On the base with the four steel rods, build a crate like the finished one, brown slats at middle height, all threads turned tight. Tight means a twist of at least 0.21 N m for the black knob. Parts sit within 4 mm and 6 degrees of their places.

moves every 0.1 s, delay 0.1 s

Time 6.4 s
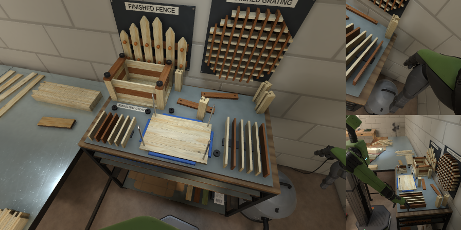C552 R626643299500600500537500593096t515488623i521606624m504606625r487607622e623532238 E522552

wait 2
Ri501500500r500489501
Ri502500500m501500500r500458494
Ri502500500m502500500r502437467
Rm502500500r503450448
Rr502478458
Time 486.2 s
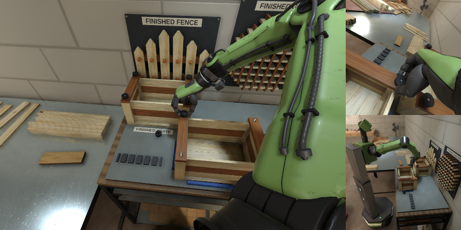C547 R513625366498599486400499505027t516524624i524568626m506566625r490543556e569529331 E465547

R500500498508482500500t499492500i500507500m500511501r500498506
R500499498508482500500t499495500i499504500m500506501r500497507
R500499498508482500500t499499500r500498506
R500500498508482501500r500499504
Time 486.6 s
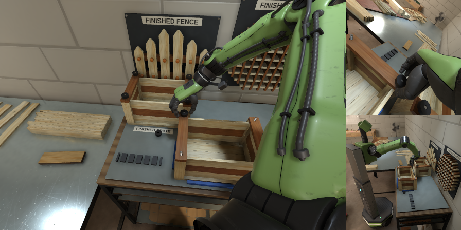C547 R513624366500600497402499479042t515518624i524575626m506575625r490540562e566527332 E465547

R500500498507482501500r500500503
R500500499506482501500
R500500499505482501500
R500500499505482501500
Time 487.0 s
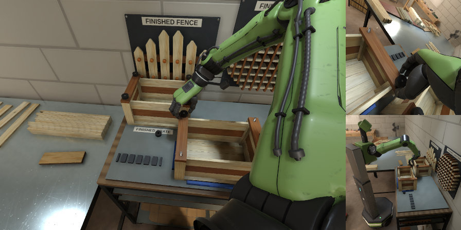C547 R513625366498600507410501456041t515519624i524575626m506575625r490540565e563527333 E465547

R500500499504482500500
R500500500502482499500t500504501i500495500m500495500
R500500500501482498500i500494500
R499500500500482497500t500505500i500494500m500495500
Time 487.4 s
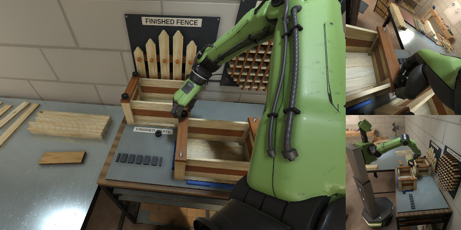C547 R513624366495599511427504432037t515520625i524572626m506572626r490540566e555525335 E465547

R499499500498482495500t500506500i500494500m500495500
R499500501496483494500t500506500i500494500m500495500
R499500501497488495500t500505500i500498500m500494500
R499500501498494497500t500507498i499495498m500496498
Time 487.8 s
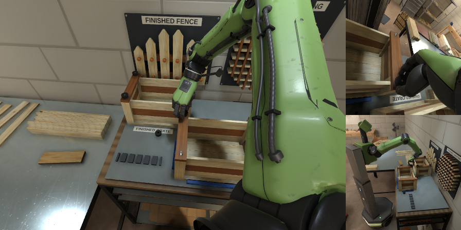C547 R513624366499600507447506415026t516525625i524566626m506567626r490540566e544526338 E465547

R500500500499497499500t501523492i498487496m499490495r500501498
Rt503537484i497480493m499484492r500500497
Rt503540481i497478492m499481491r500500497
Rt503540481r500500497
